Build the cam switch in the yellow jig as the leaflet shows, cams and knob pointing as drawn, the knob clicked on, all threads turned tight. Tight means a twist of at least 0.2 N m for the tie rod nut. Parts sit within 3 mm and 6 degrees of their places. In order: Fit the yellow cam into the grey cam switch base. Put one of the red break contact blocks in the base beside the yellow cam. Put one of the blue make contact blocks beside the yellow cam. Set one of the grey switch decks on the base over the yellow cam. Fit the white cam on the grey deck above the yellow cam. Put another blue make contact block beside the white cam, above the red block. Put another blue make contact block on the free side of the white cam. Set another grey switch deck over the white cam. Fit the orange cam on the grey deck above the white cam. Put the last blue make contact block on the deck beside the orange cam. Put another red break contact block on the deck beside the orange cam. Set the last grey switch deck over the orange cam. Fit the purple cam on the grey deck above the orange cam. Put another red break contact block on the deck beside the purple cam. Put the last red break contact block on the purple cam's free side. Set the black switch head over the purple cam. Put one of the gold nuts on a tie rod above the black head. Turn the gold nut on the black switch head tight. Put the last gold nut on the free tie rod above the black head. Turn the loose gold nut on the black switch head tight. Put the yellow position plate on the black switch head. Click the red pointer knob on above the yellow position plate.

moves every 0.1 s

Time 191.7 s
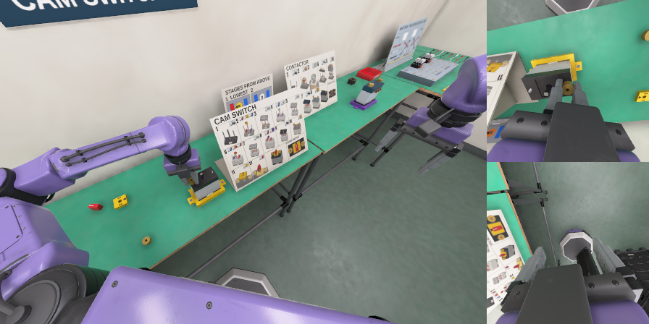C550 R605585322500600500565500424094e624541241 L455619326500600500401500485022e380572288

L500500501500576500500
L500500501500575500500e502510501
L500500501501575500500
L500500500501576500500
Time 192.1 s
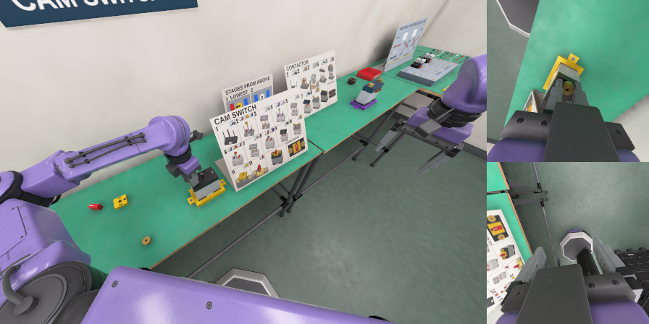C550 R605585322500600500565500424094e624542241 L455619326500600500426500568022e380576289

L500500500501576500500e501510500
L500500501500572500500
L500500501500551500500
hold
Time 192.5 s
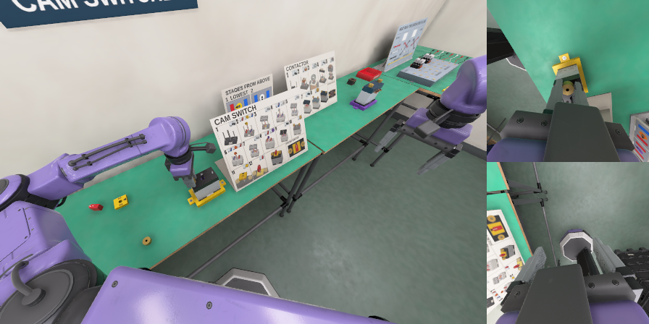C550 R605585322500600500565500424094e624542241 L454620326500600500492500600022e381579289

hold
hold
hold
L500499500500477500510
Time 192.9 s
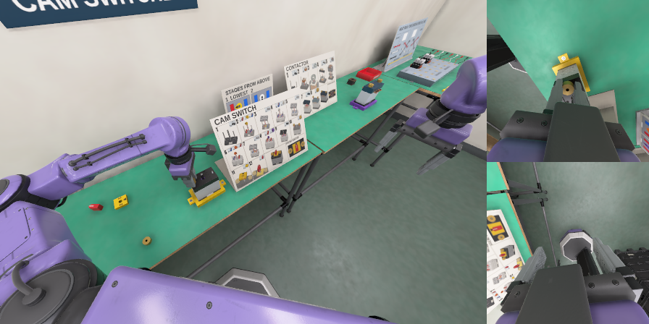C550 R605585322500600500565500424094e624542241 L454620326500600500496500600022e381579289

L500499500500454500500
L500499500500437500500e500494500
L500500500500432500500
L500500500500431500500
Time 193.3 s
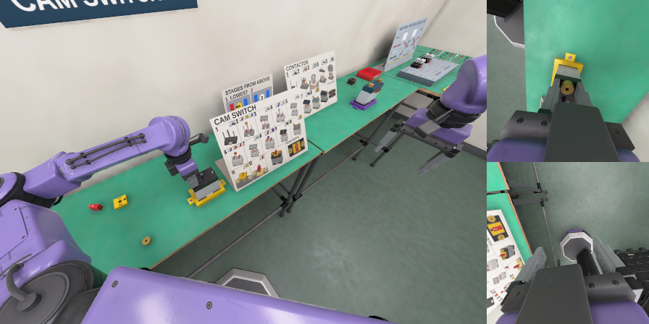C550 R605585322500600500565500424094e624542241 L454619326500600500431500572032e380577289

L500500500500431500500
L500500500500431500500
L500500500500430500500e500493500
L500500500500430500500
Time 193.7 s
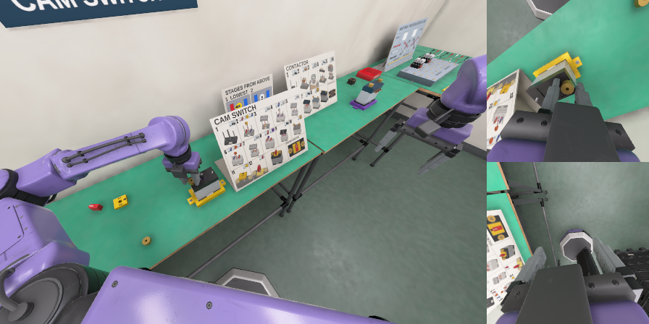C550 R605585322500600500565500424094e624542241 L454619326500600500400500499032e380574289

L500500499500430500500
L500499500500431500500e500495500
L500499500500438500500
L500500500500474500500
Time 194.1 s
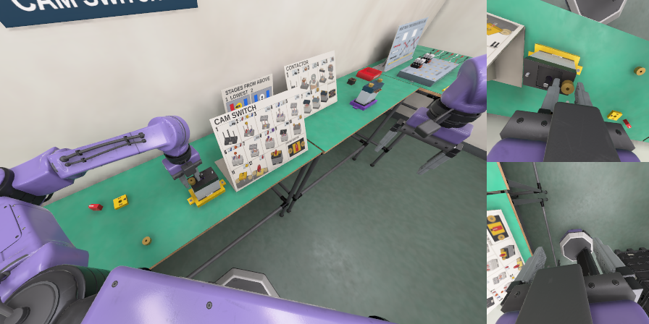C550 R605585322500600500565500424094e624542241 L455619326500600500429500429032e380572288

L500500500500515500468
L500500499500546500500
L500500500500558500500e501507502
L500500500500561501500
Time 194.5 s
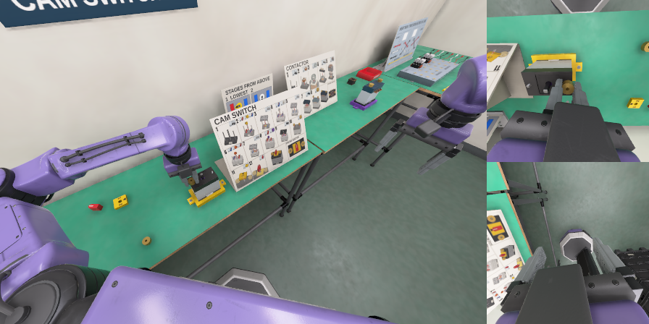C550 R605585322500600500565500424094e624541241 L455619326500600500405500469023e380572288

L500500500500558501500
L500500500500541500500
L500500500500523500500
hold
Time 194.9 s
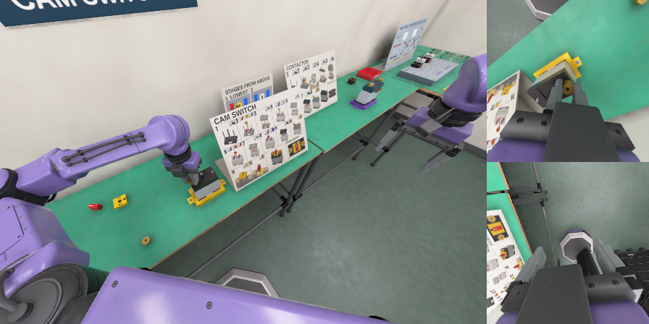C550 R605584322500600500565500424094e624541241 L455619326500600500401500512023e380573289

hold
hold
hold
L500500500500501500510
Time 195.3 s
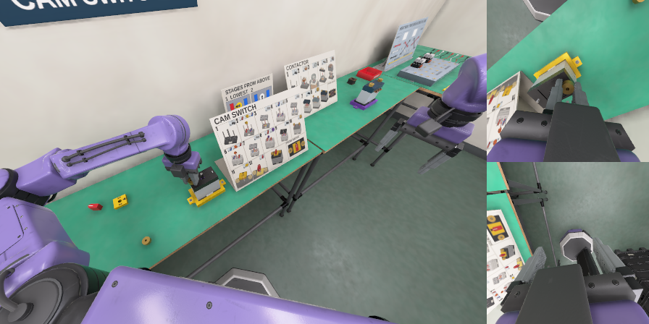C550 R605584322500600500565500424094e624541241 L455619326500600500401500514024e380573289

hold
hold
hold
L500494499
L500484499
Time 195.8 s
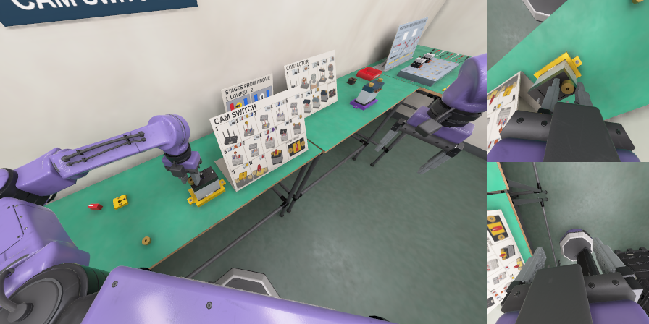C550 R605584322500600500565500424094e624541241 L455618326500600500401500514033e380573289

L495476505
L487473515
L478478527
L470486536e498501498
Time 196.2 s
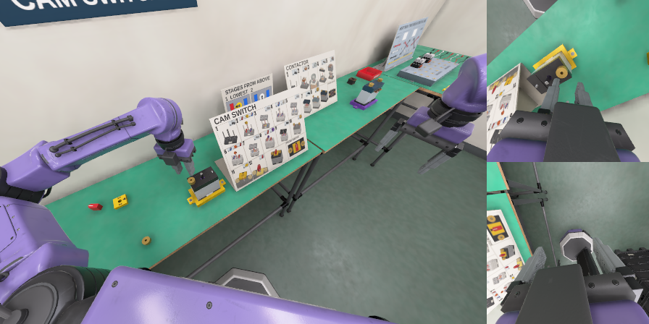C550 R605584322500600500565500424094e624541241 L450609332500600500401500514033e380571289

L469494537
L474498530
L483500520
hold
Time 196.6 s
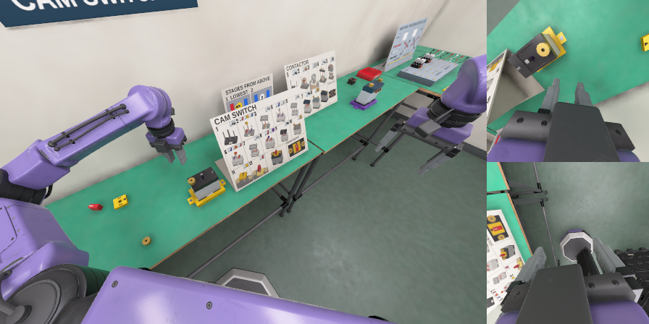C550 R605585322500600500565500424094e624542241 L442609341500600499401501514033e380572288

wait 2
L500500500
hold
B500500501
B500500509
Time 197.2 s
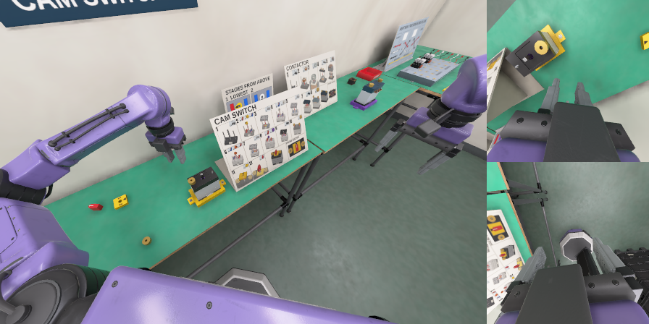C550 R605585322500600500565500424094e624542241 L441609342500600500401500514033e380572288

B500500525
R499500501 L499500500 B500500544
R497499501 L497500500 B500500557
B500500565
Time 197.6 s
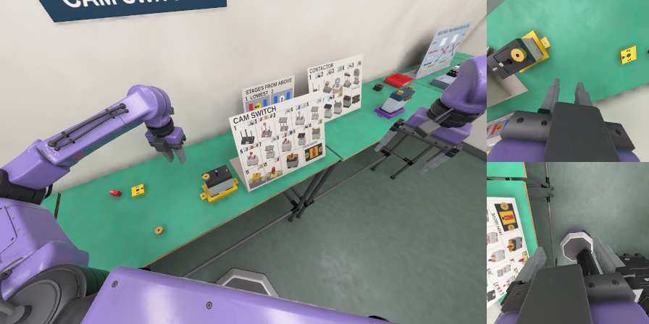C550 R605585322500600500565500424094e624541238 L441609342500600500401500514033e381572291

R498499501 L498500499 B500500567
B500500564
B500500554
R501500499 L501500500 B500500540
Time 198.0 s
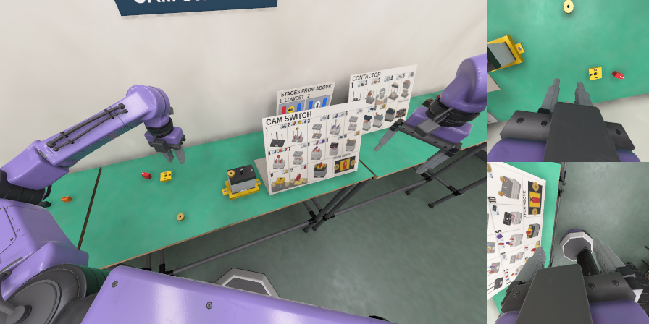C550 R605585322500600500565500424094e624541239 L441609342500600500401500514033e381572289

B500500523
L502500500 B497500508
R503500498 L503499500 B485500500
R502500497 B469500498
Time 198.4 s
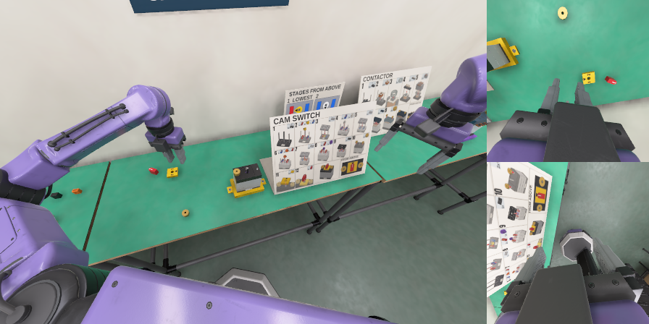C551 R605585321500600499565499424094e624541241 L441609341500600499401500514033e379572287

R500498494 B455500499
B450500499
B452500499
B462500499
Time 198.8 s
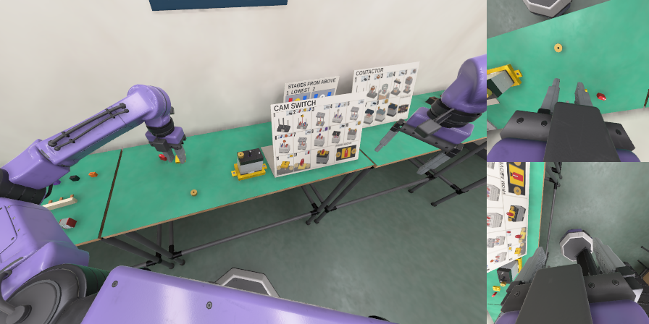C550 R606584322500600501565500424094e624542242 L442608342500600500401500514033e380572290

B478500500
hold
hold
hold
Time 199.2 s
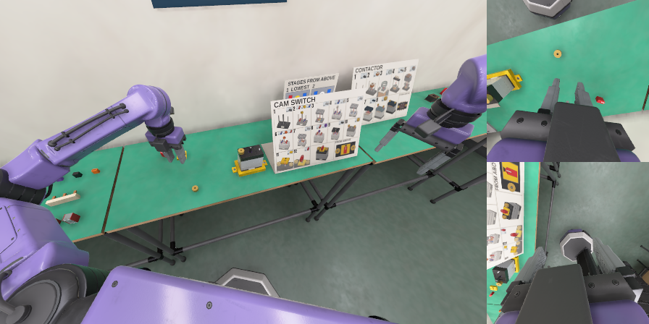C550 R605585322500600500565500424094e624541240 L441609342500600499401500514033e379572287

hold
hold
hold
hold
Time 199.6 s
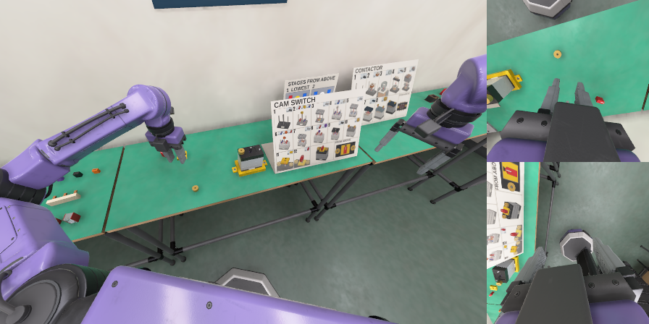C550 R605585322500600500565500424094e624542241 L442609342500600500401500514033e380572289

hold
hold
hold
hold
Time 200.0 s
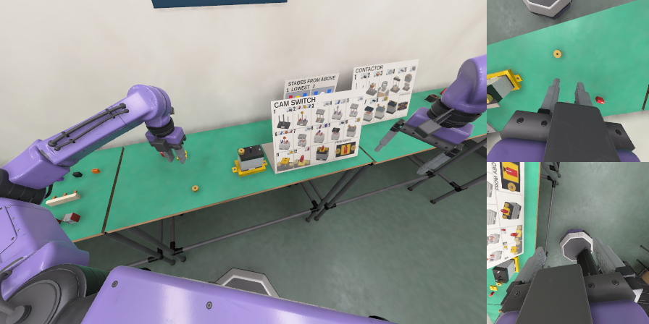C550 R605585322500600500565500424094e624542241 L442609342500600500401500514033e380572288

L505510495500488500505
L511522490500475500500
L517536485500459500500
L520544482500448500500
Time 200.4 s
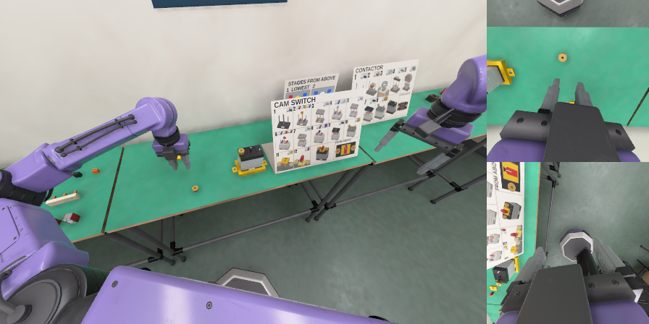C550 R605585322500600500565500424094e624542241 L445617338500600500402500482033e379573288

L519551483500442500500e501512500
L515552486500441500500
L509546492500448500500
L505535496500457500500
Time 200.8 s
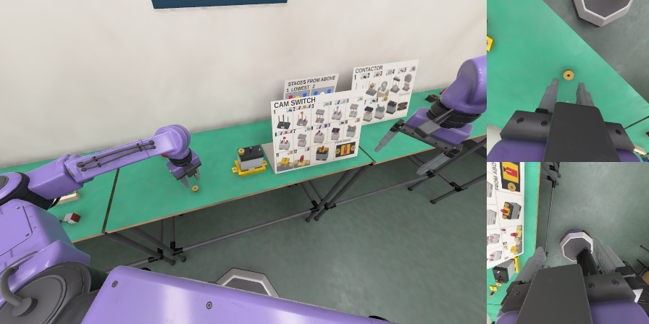C550 R605585322500600500565500424094e624542241 L450634334500600500433500426038e380576288

L502521498501473500500
hold
L500502499500496500500
hold
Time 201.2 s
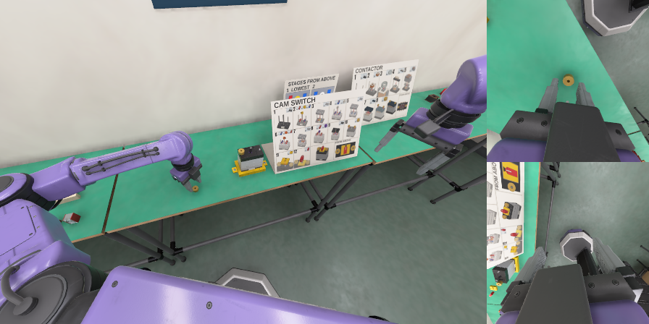C550 R605585322500600500565500424094e624542241 L450638334500600500447500415038e380577289

hold
hold
hold
L500509500
L500518499
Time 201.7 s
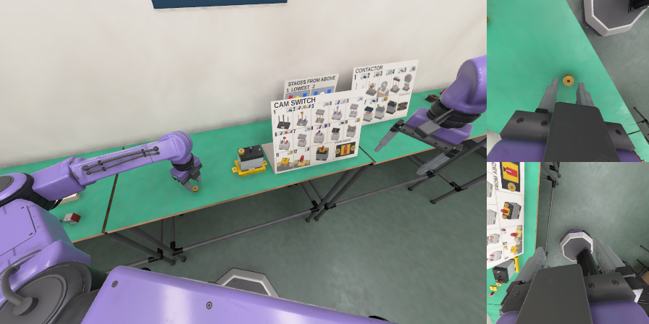C550 R605585322500600500565500424094e624542241 L450638334500600500447500415038e380577289

L500523498
L500520498
L500513499501500499500
hold
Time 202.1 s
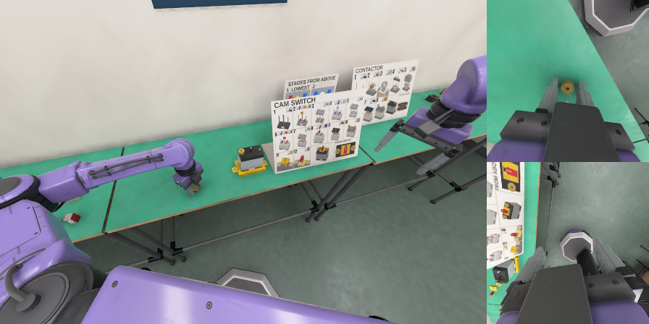C550 R605585322500600500565500424094e624542241 L450645333500600500447500415038e380579289

hold
hold
hold
L500500500500500500462
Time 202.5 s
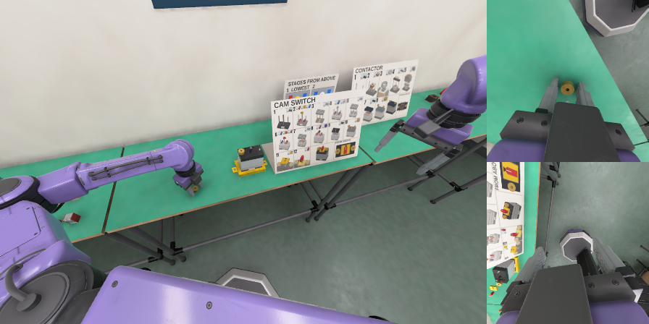C550 R605585322500600500565500424094e624542241 L450645333501600501447501415035e380579288

hold
hold
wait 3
L500489499
L502477500500499500500
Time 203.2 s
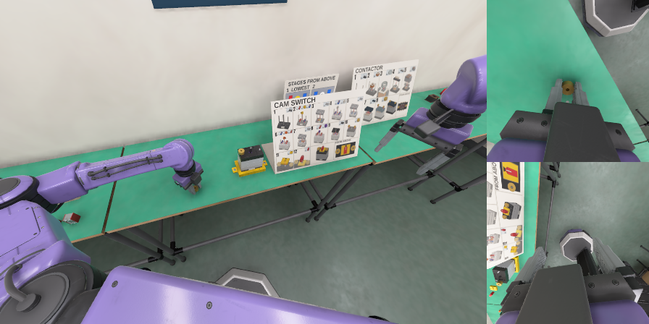C550 R605585322500600500565500424094e624542241 L451644333501600501447501415024e380579288

L510465502500496500500e506493508
L523460504500491500500e512492517
L541460508500481500500e526490532
L556462512500470500500
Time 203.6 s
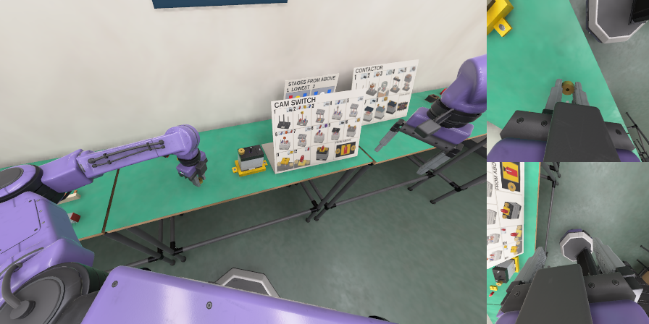C550 R605585322500600500565500424094e624542241 L457632335501600501456501410024e384576293

L567466516500461500500
L570468519500456500500
L569469524500454500500e563472539
L567469530500453499500e565474532
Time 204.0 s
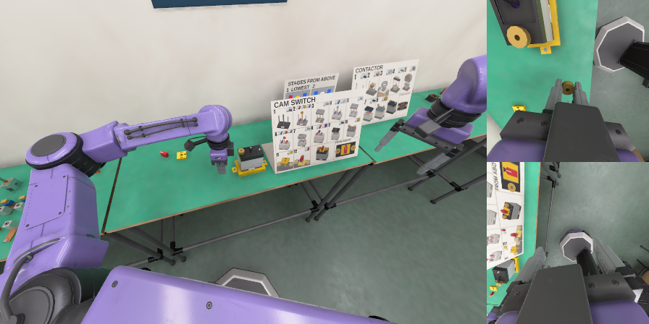C550 R605585322500600500565500424094e624541241 L483619342499600500510500400024e402567309

L564470537501453499500e568474525
L561471542501453499500e570474518
L558475547501453500500e574478512
L555480549501454499500e576483506
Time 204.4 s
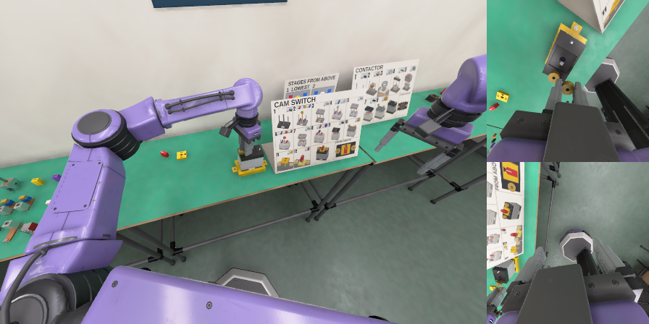C550 R605585322500600500565500424094e624542241 L504610356499600500561500421024e427558316

L548493546502459499500e572495502
L538506538502465499500e561505499
L524518525502477499500
L512522514501487500500
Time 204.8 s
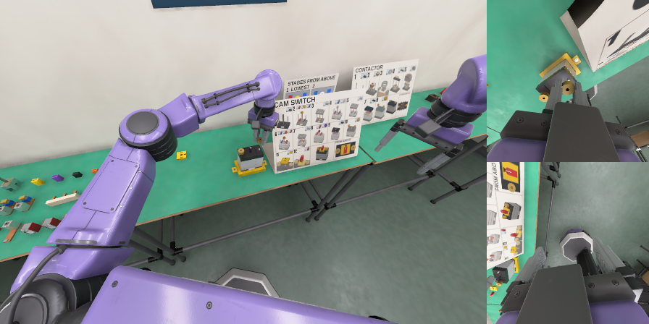C550 R605585322500600500565500424094e624541241 L516612368499600500586501449024e449558316

L503517506
L500509502500498500500
L499503501
hold
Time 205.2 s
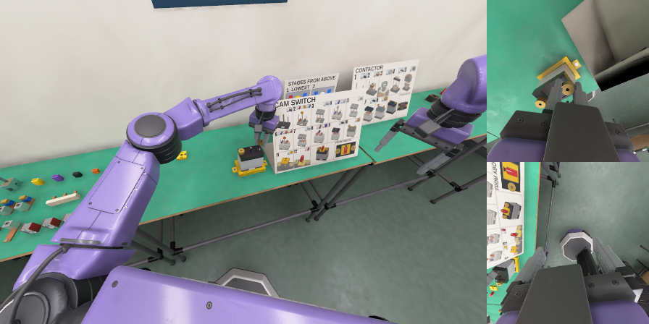C550 R605585322500600500565500424094e624542241 L517615369499600501587501451024e452560316

hold
hold
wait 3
L499500499
L498501497
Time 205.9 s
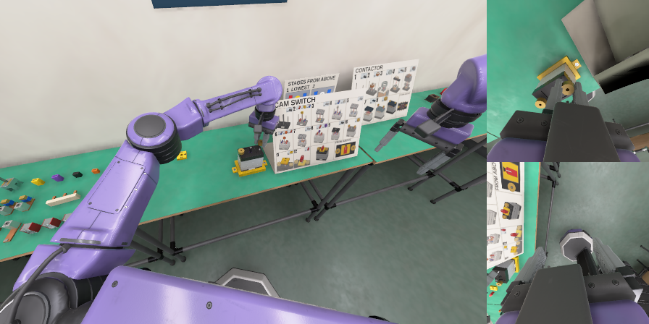C550 R605585322500600500565500424094e624542241 L517615369499600500587501451024e452560316

L497502495
L497503494
L498503494
L498502494
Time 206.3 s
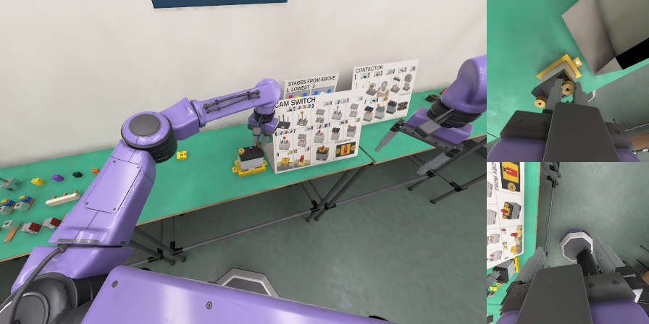C550 R605585322500600500565500424094e624542241 L516616367499600501587501451024e449560317

L498503495
L499503497
L499504499
L500504500
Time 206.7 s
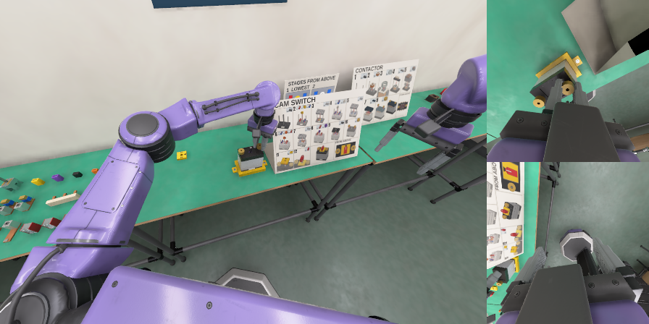C550 R605585322500600500565500424094e624542241 L516617366499600500587501451024e448560317

L500503500500501500500
hold
hold
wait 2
L500501501
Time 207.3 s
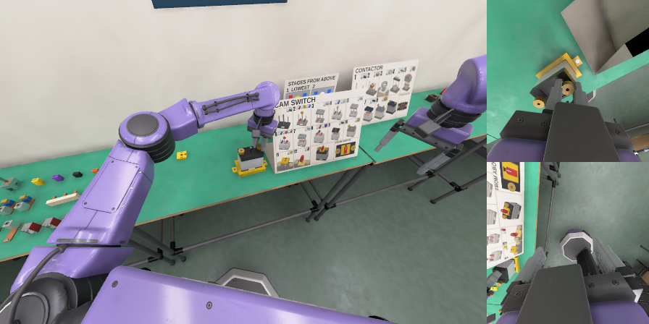C550 R605585322500600500565500424094e624542241 L516618366499600501587501451024e448560317

L500500501
hold
L497500501
hold
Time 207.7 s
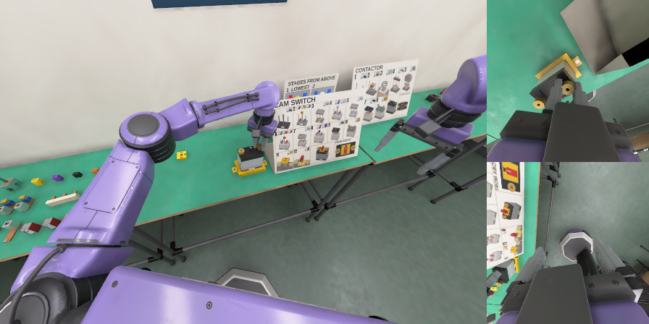C550 R605585322500600500565500424094e624542241 L516618366499600500587501451024e448560317

L498500499
hold
L499500498
L500500499
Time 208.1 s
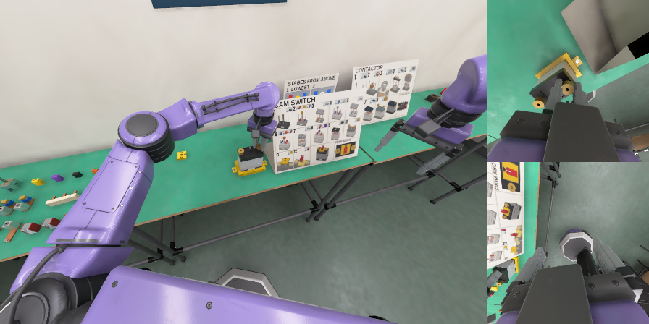C550 R605585322500600500565500424094e624542241 L515618366499600501587501451024e447560317

L501500499
L501500500
hold
L500501501
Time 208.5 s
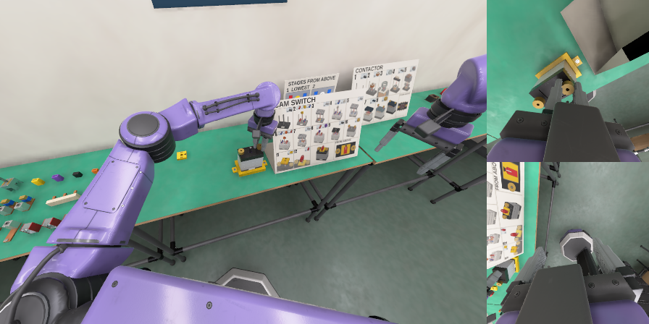C550 R605585322500600500565500424094e624542241 L516618366499600501587501451024e448560317

hold
hold
L499500500
hold
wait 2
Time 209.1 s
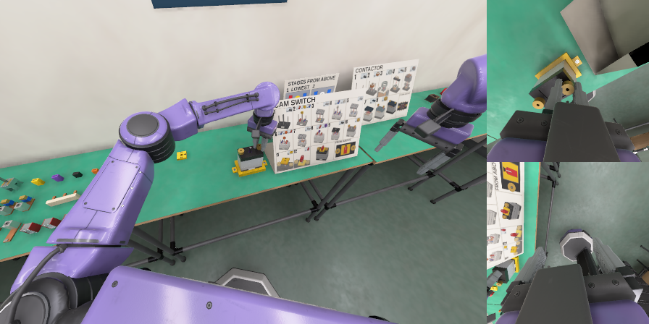C550 R605585322500600500565500424094e624542241 L516618366500600500587500451024e448560317

L499500500501522500500e497508502
L499501500500544500500
L499501501500562500500
L499501501500567500500e497517502
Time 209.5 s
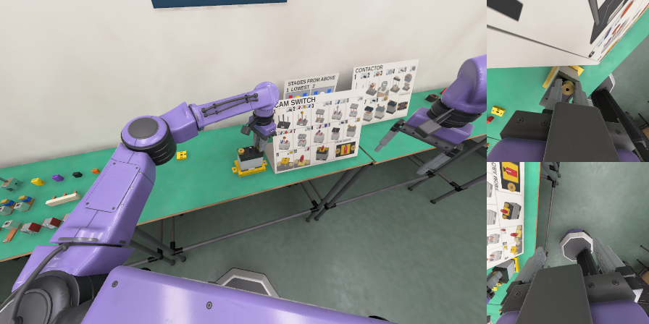C550 R605585322500600500565500424094e624542241 L515618366500600500552500415024e447563317

L499501501500568500500
L500501501500568500500
L500501501500568500500e501514501
L500501501500568500500
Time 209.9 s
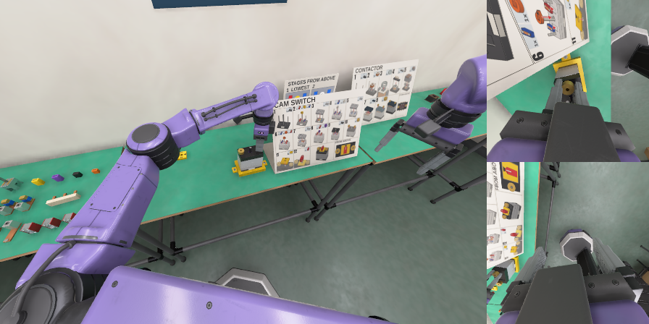C550 R605585322500600500565500424094e624541241 L515618366500600500475500403024e447568318

L500501501500568500500e500516500
L500501501500568500500
L500501501501568501500e502515501
L500501501501568501500
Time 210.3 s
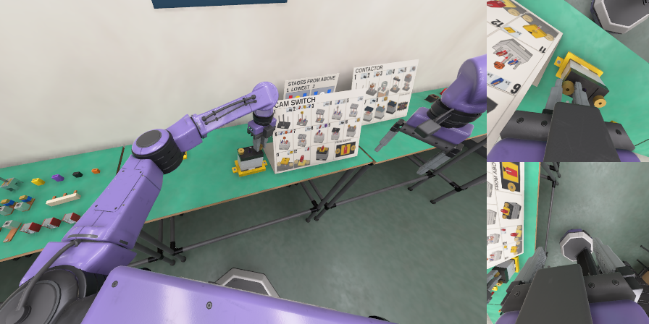C550 R605585322500600500565500424094e624541241 L516618366500600500413500452024e447572318

L500501501501568501500e502514499
L500501501500564500500
L500501501500545500500
L500501501500524500500
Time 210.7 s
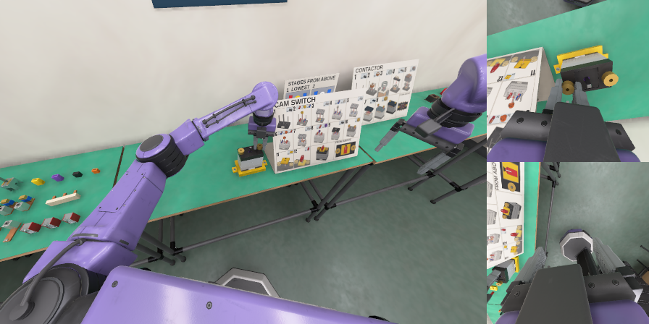C550 R605585322500600500565500424094e624541241 L516618366500600500401500516024e448576318

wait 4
L500500501
hold
hold
hold
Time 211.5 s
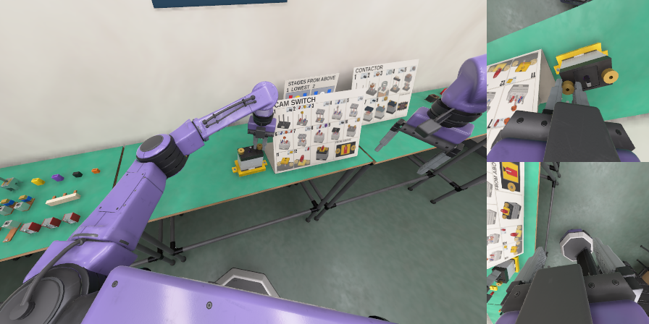C550 R605585322500600500565500424094e624541241 L516618366500600500402500520024e448576318

L500501500500476500510
L500501500500452500508e498490501
L500500500500433500500
L500499499500428500500e498486500
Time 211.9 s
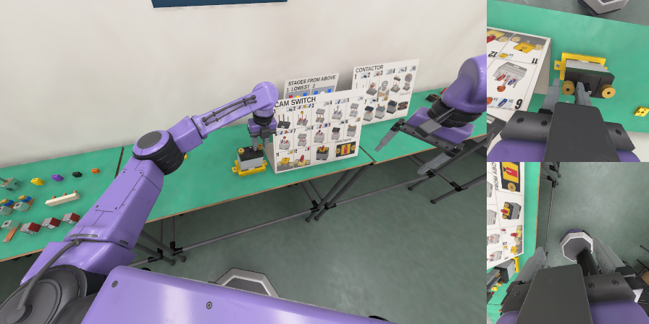C550 R605585322500600500565500424094e624541241 L516618366500600500406500467032e447573318

L500498499500427500500
L500499499500427500500e498488499
L500499500500428500500
L500500500500428500500e500488499
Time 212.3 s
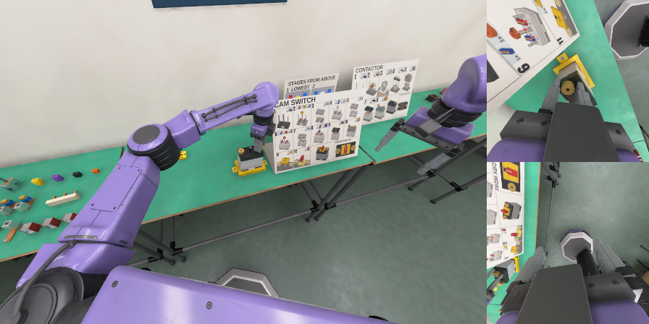C550 R605584322500600500565500424094e624541241 L516618366500600500454500411032e447569318

L500500500500428499500
L500500500500427499500e499485498
L499499500500427499500
L500500500500427500500e502485497
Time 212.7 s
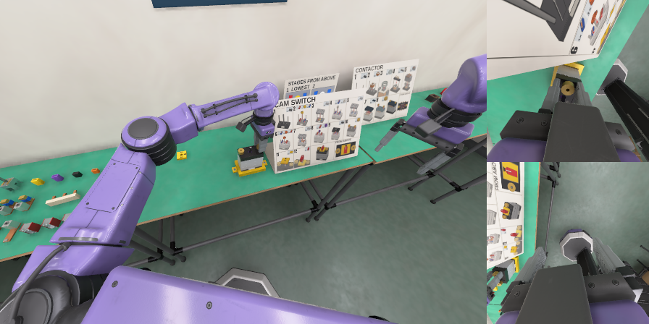C550 R605585322500600500565500424094e624541241 L516618366500600501538500407032e447563317

L500500500500428500500
L500500500499428500500e503489497
L499499500500428499500
L500499500500427499500
